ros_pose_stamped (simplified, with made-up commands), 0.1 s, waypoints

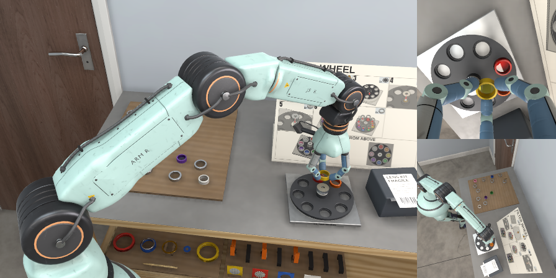R 307 -570 77, -1 1 -100, 50 -87 -1, 26, tips 0 -20 147, 18 11 146, -19 11 146. Base. Camera -483 -313 829, 78 5 -63, 5 -100 -2
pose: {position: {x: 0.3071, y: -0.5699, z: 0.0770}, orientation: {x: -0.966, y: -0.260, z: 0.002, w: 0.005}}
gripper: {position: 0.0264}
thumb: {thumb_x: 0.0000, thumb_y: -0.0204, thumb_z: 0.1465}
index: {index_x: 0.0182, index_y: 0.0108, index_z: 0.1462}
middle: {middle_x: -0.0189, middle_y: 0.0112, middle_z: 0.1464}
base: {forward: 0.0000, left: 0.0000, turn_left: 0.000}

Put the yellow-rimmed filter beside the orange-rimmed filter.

pose: {position: {x: 0.2844, y: -0.6210, z: 0.0770}, orientation: {x: -0.988, y: -0.154, z: 0.003, w: 0.004}}
gripper: {position: 0.0119}
thumb: {thumb_x: 0.0000, thumb_y: -0.0125, thumb_z: 0.1426}
index: {index_x: 0.0101, index_y: 0.0058, index_z: 0.1422}
middle: {middle_x: -0.0091, middle_y: 0.0039, middle_z: 0.1414}
base: {forward: -0.0008, left: 0.0001, turn_left: 0.000}
